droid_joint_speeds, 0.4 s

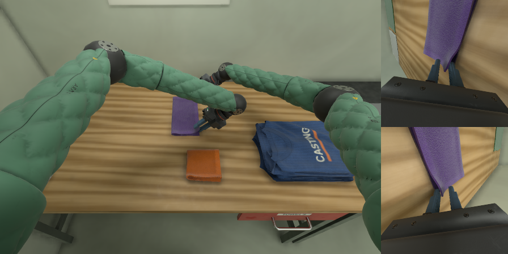R joints 71 25 -90 60 124 -53 15, 971 -37 834, 0 72 -70, 1 70 72, 22. L joints 85 3 -118 83 82 -106 82, 724 -41 835, 0 71 -70, 0 -70 -71, 22. Torso joints 742. Base. Head 0 48. Camera 147 -3 1498, 66 0 -75, 0 -100 0

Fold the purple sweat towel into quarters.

[0.27, 0.06, -0.28, 0.16, -0.22, -0.06, 0.29, 0.78, 0.05, 0.16, 0.22, 0.18, 0.02, 0.22, -0.04, 0.80, -0.001, 0.000, 0.000, 0.000, 0.00, 0.00]
